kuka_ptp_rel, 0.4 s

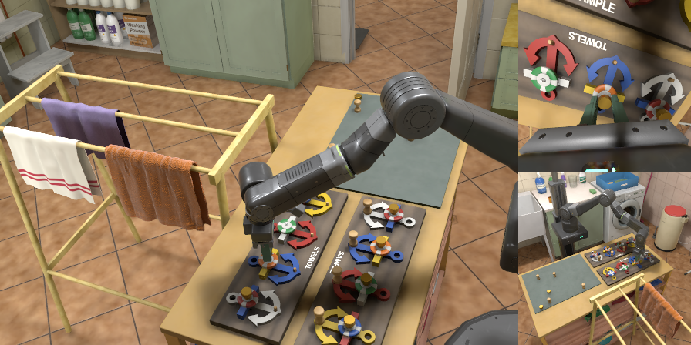R joints -32 67 45 0 67 -170, 685 308 73, 0 0 -100, -38 93 0, 24. Torso joints 538. Base. Camera 199 1127 1109, 39 -67 -64, -90 -41 -12

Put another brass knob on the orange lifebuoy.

PTP_REL {A1 -0.03, A2 0.42, A3 -0.22, A4 0.00, A5 -0.18, A6 0.03}
GRIP(19.6)
